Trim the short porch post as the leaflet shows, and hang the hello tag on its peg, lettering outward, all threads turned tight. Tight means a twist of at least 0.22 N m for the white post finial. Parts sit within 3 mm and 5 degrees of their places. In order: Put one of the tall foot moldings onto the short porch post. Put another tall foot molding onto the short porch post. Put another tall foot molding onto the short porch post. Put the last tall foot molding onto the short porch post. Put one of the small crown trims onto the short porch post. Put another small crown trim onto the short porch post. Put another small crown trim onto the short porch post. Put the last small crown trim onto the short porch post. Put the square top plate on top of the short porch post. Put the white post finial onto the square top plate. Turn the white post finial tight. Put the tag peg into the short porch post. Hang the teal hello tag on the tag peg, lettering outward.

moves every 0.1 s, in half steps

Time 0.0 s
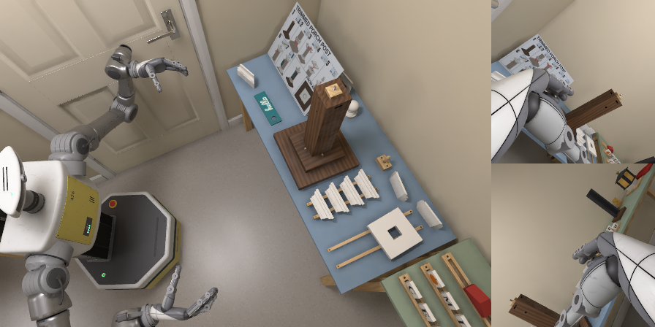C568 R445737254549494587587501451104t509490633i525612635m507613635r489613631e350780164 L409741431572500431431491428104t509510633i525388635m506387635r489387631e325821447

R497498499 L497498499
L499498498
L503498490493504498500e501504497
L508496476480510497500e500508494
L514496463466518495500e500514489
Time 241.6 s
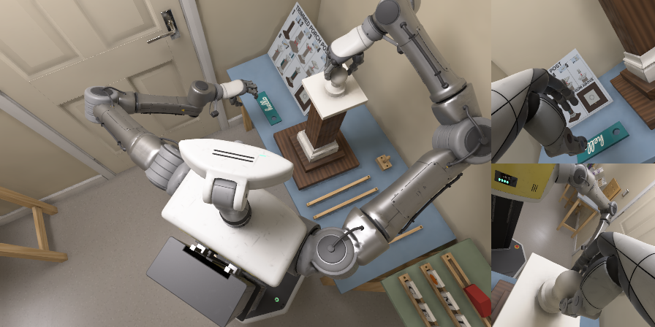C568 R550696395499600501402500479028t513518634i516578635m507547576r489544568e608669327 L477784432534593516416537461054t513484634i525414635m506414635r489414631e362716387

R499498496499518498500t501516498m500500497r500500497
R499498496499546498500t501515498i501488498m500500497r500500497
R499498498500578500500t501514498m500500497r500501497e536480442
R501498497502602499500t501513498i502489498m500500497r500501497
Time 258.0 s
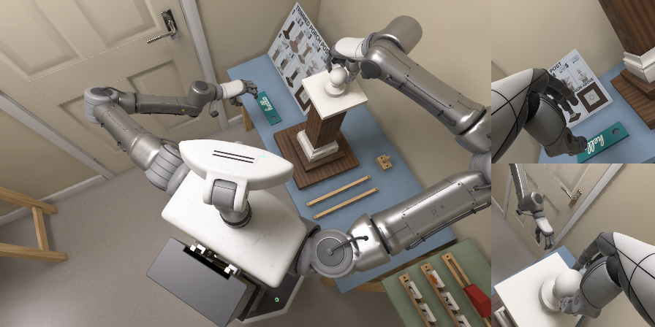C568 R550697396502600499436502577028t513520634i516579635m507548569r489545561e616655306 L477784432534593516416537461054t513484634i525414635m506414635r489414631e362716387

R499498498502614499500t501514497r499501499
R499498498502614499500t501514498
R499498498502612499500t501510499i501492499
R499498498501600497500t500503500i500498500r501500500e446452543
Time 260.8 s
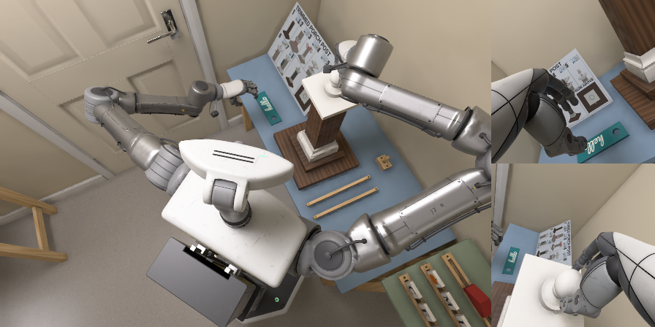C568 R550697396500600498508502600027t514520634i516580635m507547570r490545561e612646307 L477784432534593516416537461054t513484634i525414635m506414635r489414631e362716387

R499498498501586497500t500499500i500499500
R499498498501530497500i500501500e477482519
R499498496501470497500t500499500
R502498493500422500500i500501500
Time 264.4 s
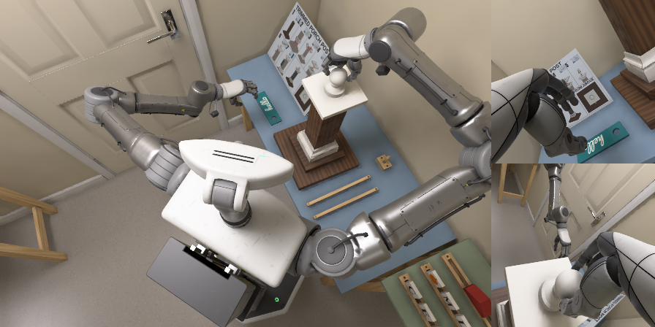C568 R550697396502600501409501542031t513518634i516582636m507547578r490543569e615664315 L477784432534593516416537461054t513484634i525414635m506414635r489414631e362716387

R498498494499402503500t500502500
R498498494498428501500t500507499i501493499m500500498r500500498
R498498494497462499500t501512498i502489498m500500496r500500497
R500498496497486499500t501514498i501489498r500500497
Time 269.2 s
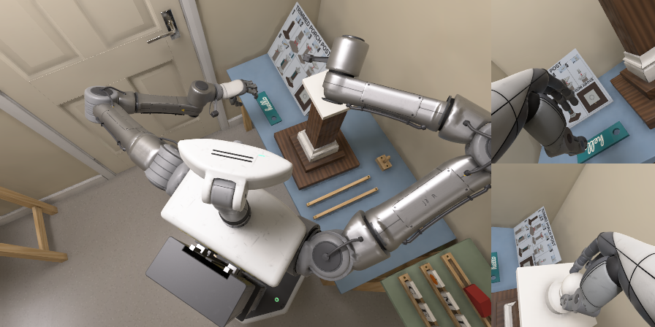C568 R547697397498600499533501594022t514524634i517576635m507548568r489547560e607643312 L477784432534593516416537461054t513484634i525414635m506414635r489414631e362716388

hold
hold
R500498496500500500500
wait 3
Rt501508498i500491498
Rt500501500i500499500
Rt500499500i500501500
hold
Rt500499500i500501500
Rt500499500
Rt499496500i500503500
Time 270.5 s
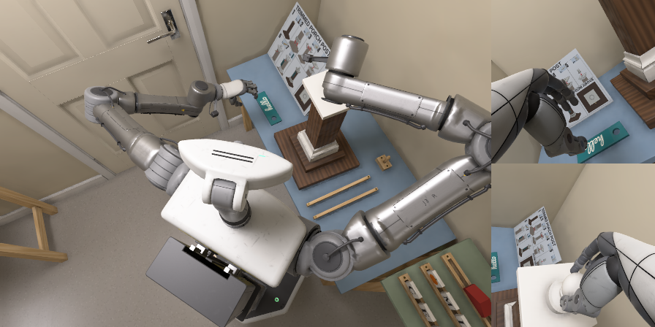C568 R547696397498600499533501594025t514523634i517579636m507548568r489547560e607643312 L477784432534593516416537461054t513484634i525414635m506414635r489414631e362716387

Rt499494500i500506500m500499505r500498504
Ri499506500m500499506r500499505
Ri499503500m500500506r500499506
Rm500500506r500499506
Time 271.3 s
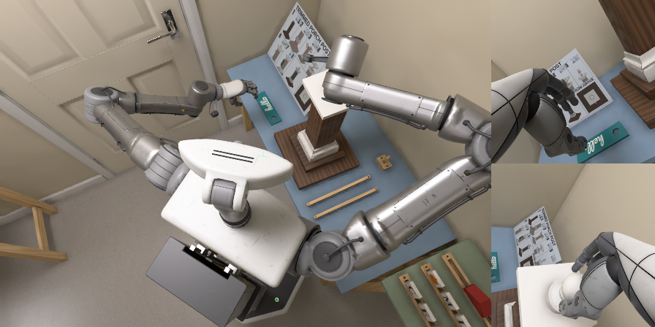C568 R547696397498600499533501594034t513517634i516585636m507547580r489544571e607643312 L477784432534593516416537461054t513484634i525414635m506414635r489414631e362716387

R511500496501502497500t499497500i500503500
R524502495500504496500
R524502495i500503500
R518500496501502497500
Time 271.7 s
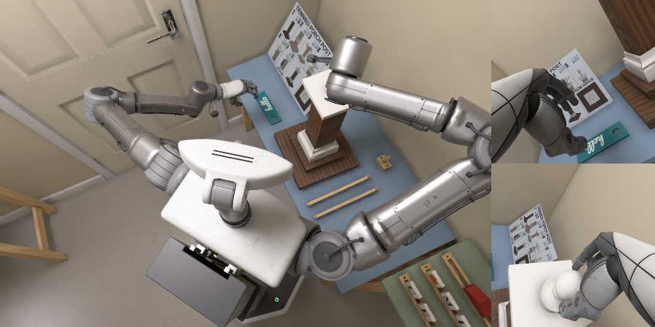C568 R551697397500600499535501594038t513514634i516588636m507547580r489544571e608644311 L477784432534593516416537461054t513484634i525414635m506414635r489414631e362716387

R511498496t500499500
R507498495
hold
R502500495
Ri500498500
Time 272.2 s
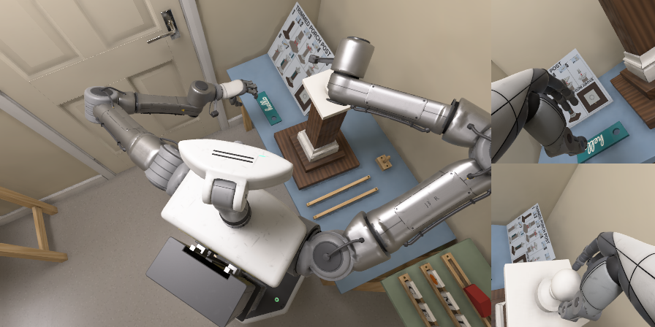C568 R552697397501600500535500593039t512513634i516588636m507547580r489544571e608644310 L477784432534593516416537461054t513484634i525414635m506414635r489414631e362716387

Rt500504500i500495500
R501498497t501507500i500492500
Rt501509500i500495500
Rt500499500i500495500
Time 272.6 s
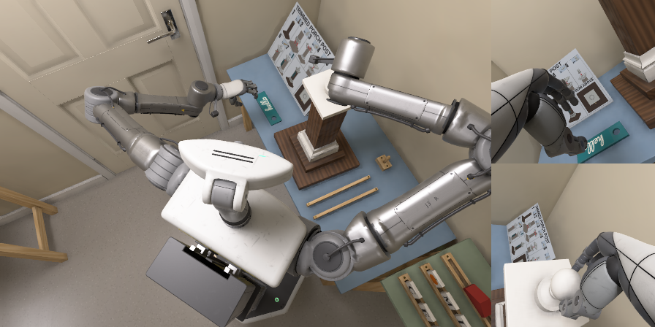C568 R552697397501600500536500593032t513517634i516582636m507547580r489544571e608644310 L477784432534593516416537461054t513484634i525414635m506414635r489414631e362716387

Rt499500500
Rt500509499i501488498m500500498r500500498
Rt501521496i503479495m500500496r500500497
Rt502529493i504474491r500500497
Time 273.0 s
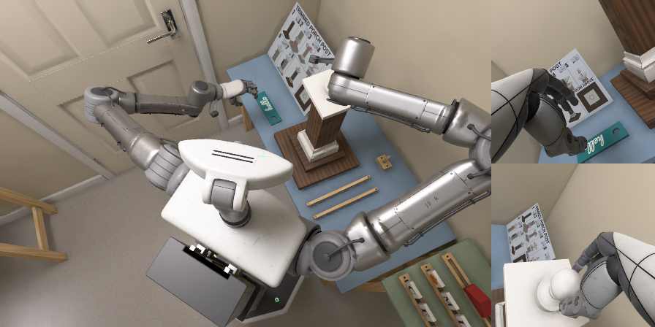C568 R553697397501600499536500593028t513518634i516576635m507547578r489544569e608644310 L477784432534593516416537461054t513484634i525414635m506414635r489414631e362716387

Rt502528493i504476492m500500497r500500497
Rt503531492i504472491m500500497r500500497
Rt502531493m500500497r500500497
Rt503530493m500500497r500501497
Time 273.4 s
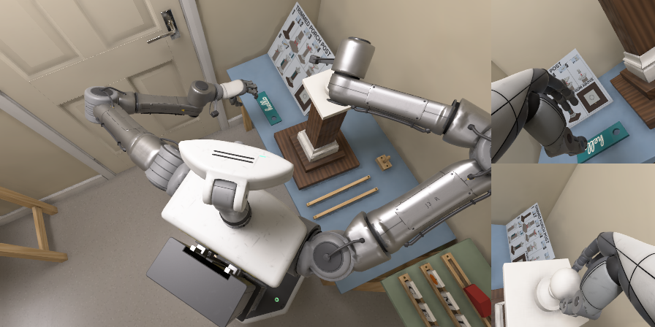C568 R553697396501600500536500593026t513519634i518575635m507548573r489544565e608644310 L477784432534593516416537461054t513484634i525414635m506414635r489414631e362716387

Rt502528494i502474492m500500497r500501497
Rt502525494i502477493m500500497r500501497
R497498497t502521496i502481495m500500497r500501497
R490498497503504501500t501519497i502484496m500501497
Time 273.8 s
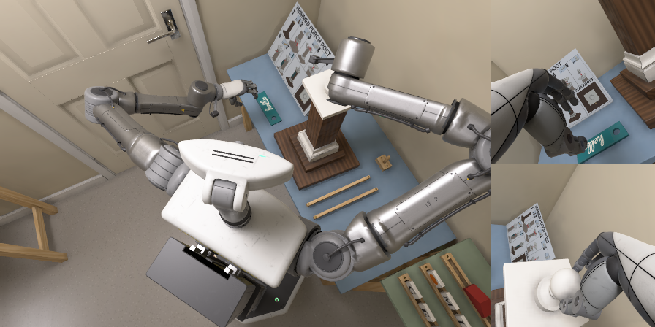C568 R553697396501600500536500593027t513519634i516575635m507548570r489545562e608644310 L477784432534593516416537461054t513484634i525414635m506414635r489414631e362716387

R483496495503510503500t501518497i502484496r500501499
R482496496501518502500t501517497i502485496
R484496497501524502500t501515498
R489496498500520500500t501516497i503482496
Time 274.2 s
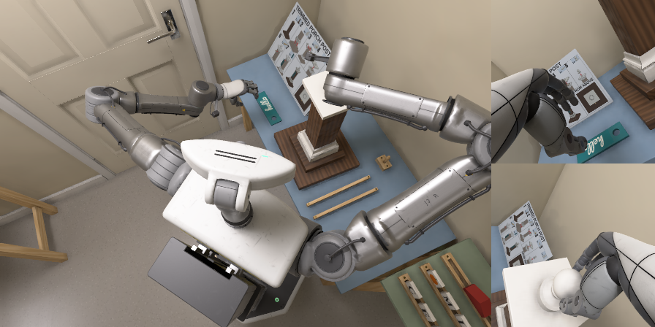C568 R551697396500600501547500588028t513519634i515578635m507549568r489546561e606642312 L477784432534593516416537461054t513484634i525414635m506414635r489414631e362716387

R491498499500514500500t501520496i504477494
R493498498500510500500t501521496i504475494
R493498498500510500500t501521496i504474493
R493498498500510500500t501521496
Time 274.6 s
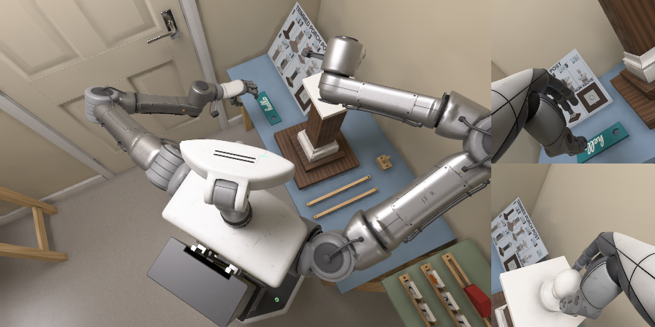C568 R551697396500600500554500584028t513519634i516578635m507549568r489546561e604641314 L477784432534593516416537461054t513484634i525414635m506414635r489414631e362716387

R493498498500510500500t501521496i503476494
R493498498500510500500t501521496
R495498498500510500500t501521496
R497498497500512500500t501520496i504476494
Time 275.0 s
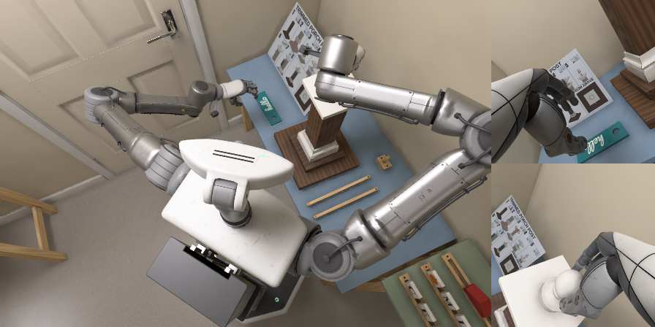C568 R551697397500600500559500581028t513520634i515578636m507549568r489546561e603640315 L477784432534593516416537461054t513484634i525414635m506414635r489414631e362716387

R496498495500512500500t501519496i504477494
R496498495503510501500t500519496i503478494
R497498497503510501500t500518496i502477494
R499498496500518500500t500519496e483490513
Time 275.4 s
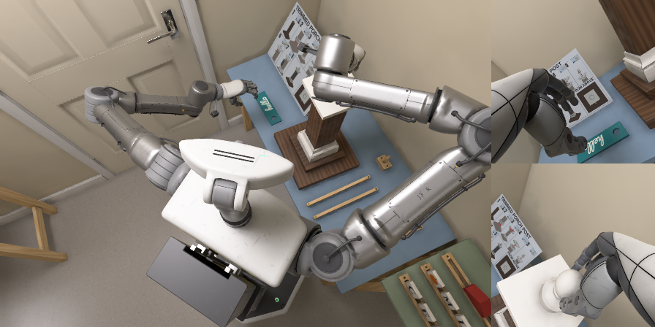C568 R551697397500600501564499576028t514520634i517579636m507549568r489546561e601640317 L477784433534593516416537461054t513484634i525414635m506414635r489414631e362716387

R499498496500526500500t501520496i503475493
R498498494500530500500t501521496i503474493
R500498494500528500500t501521496i503475493
R502498493500522500500t501521496i502475493
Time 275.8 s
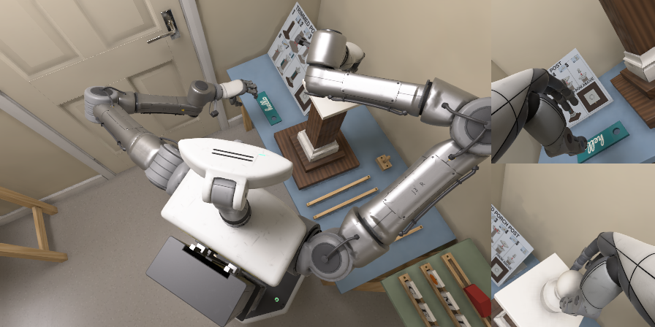C568 R550697397500600501577500564027t514520634i518578636m507549568r489546561e597637320 L477784433534593516416537461054t513484634i525414635m506414635r489414631e362716387

R502498493500516500500t500520496
R502498493500512500500t501520496
R501498491500512500500t501520496
R502498495500498500500t501520496
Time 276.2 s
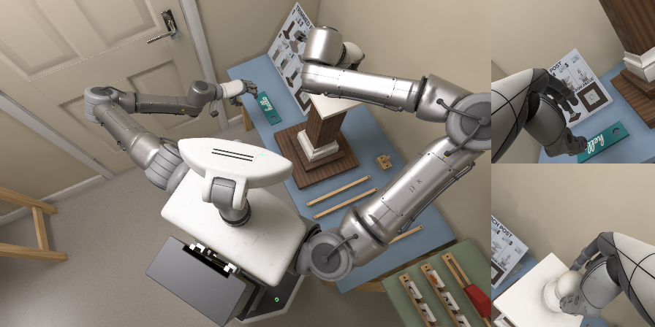C568 R550697397500600501583500556027t514521634i519578636m507549568r489546561e595636321 L477784433534593516416537461054t513484634i525414635m506414635r489414631e362716387

Rt501520496
R502498493t501521496
Rt501521496
Rt501521496
R502498493500502500500t501520496i501476493
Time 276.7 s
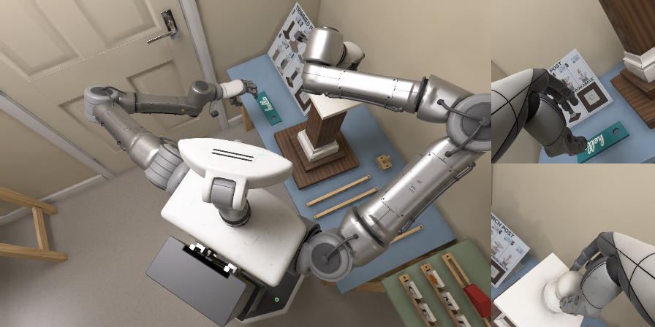C568 R550697397500600501581500558027t514520634i518578636m507549568r489546561e596637321 L477784433534593516416537461054t513484634i525414635m506414635r489414631e362716387

R504498492500506500500t502519496i501477493
R505498490500512500500t502518497i501478494
R507498489499518498500t502518497
R507498489499522498500t502519497
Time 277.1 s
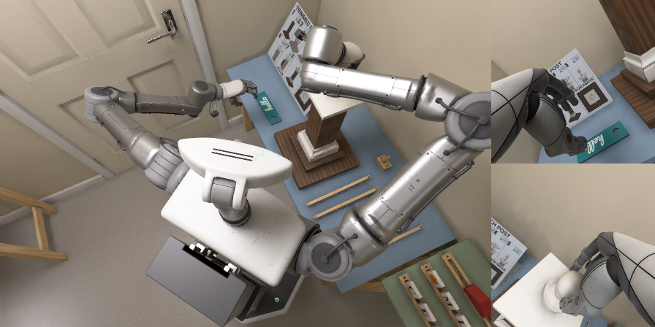C568 R550697397500600501585500553027t513520634i518577636m507549568r489546561e594636321 L477784433534593516416537461054t513484634i525414635m506414635r489414631e362716387

R507498489500524500500t502520496i501478494
R505498490500526500500
R503498490498526501500
R502500493497522499500
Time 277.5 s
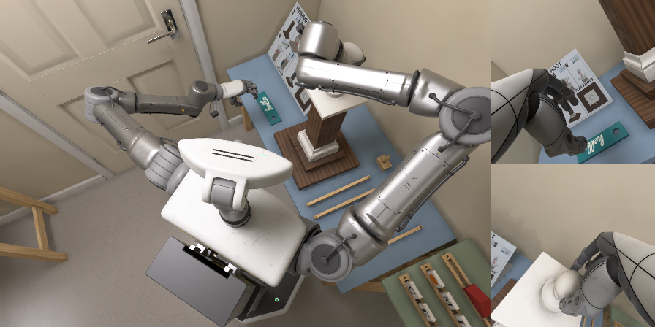C568 R551697397500600501592500539028t513519634i518578636m507549568r489546561e591635324 L477784432534593516416537461054t513484634i525414635m506414635r489414631e362716387

R502500493500514500500
Rt503522496i500477494
hold
hold
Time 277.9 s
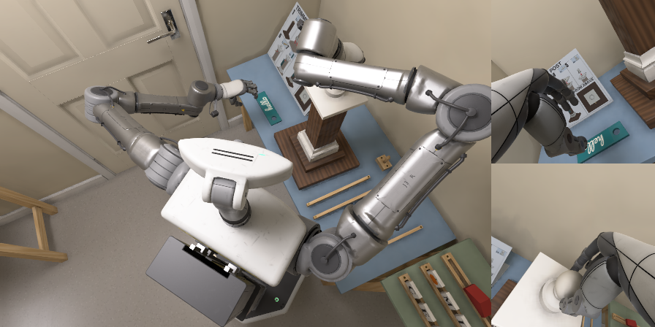C568 R551697397500600501594500534028t513519634i517577636m507549568r489546561e590635324 L477784433534593516416537461054t513484634i525414635m506414635r489414631e362716387

R500498496500500500500
hold
R502498493
hold
R500498496500500500500
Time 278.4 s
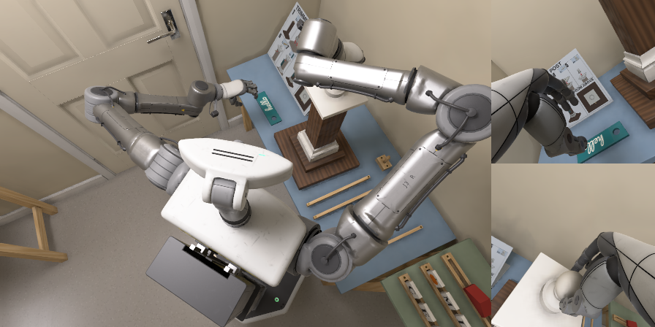C568 R551697397500600501594500535028t513519634i516577636m507549568r489546561e590635324 L477784433534593516416537461054t513484634i525414635m506414635r489414631e362716387

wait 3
Rt502515497i502484496
Rt501504499i501495499
Rt500499500i500501500
hold
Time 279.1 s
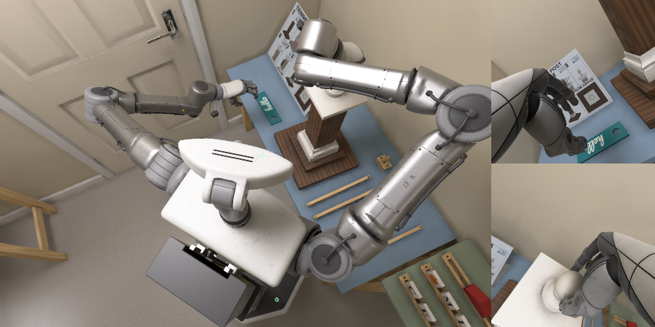C568 R551697397500600501594500535031t513517634i516580636m507549568r489546561e590635325 L477784432534593516416537461054t513484634i525414635m506414635r489414631e362716387

Ri499500500
Rt500499500i499500500
Rt500497500i500503500
Rt499493500i500508500m500499504r500499503
Rt499493500i501511500m500498507r500499506
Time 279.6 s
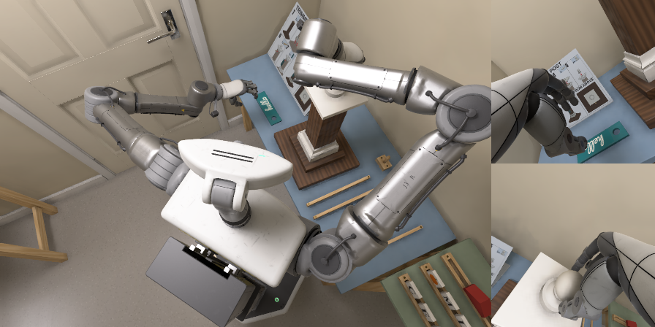C568 R551697397500600501594500535038t512513634i516586636m507548570r489546562e590635325 L477784432534593516416537461054t513484634i525414635m506414635r489414631e362716387

Rt499497500i500507500m500498508r500499506
Rt500501500m500500507r500499506
Ri500499500m500501505r500498505
hold
